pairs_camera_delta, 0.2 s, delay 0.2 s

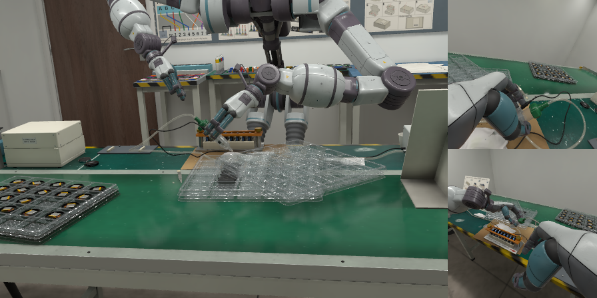R -158 -205 1736, 52 81 25, 4 27 -96, 32, tips 22 22 153, 21 94 154, 9 54 93. L -37 -61 1487, -65 70 30, 16 -26 95, 38, tips 21 -29 153, 30 -87 155, 5 -87 155. Base. Camera 441, -6 -96 -27

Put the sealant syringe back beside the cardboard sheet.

R: position x=-1 y=+0 z=+0 rotation rx=+0.0 ry=+0.0 rz=-0.1 grip=+1 thumb thumb_x=+0 thumb_y=+0 thumb_z=+0 index index_x=+0 index_y=+1 index_z=+0 middle middle_x=+0 middle_y=+0 middle_z=+0 | L: position x=-37 y=+14 z=+8 rotation rx=-7.1 ry=+2.3 rz=-21.9 grip=-15 thumb thumb_x=+2 thumb_y=-23 thumb_z=-6 index index_x=+0 index_y=+15 index_z=-4 middle middle_x=+0 middle_y=+7 middle_z=-2 | base forward=+0 left=+0 turn_left=+0.0
